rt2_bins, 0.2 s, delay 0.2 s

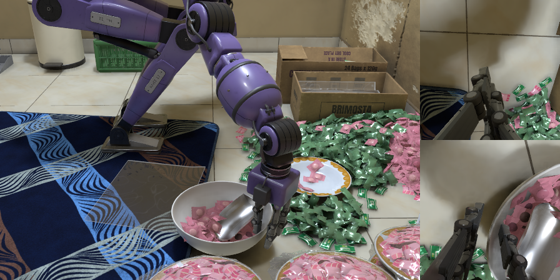R 406 -655 92, -5 4 -100, -82 57 7, 32. L 341 220 215, 9 2 -100, 96 25 9, 0. Camera 276 -1444 745, 0 88 -47, 100 0 0

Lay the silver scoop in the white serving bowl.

0 128 128 128 128 128 128 242 128 128 128 128 128 128 255
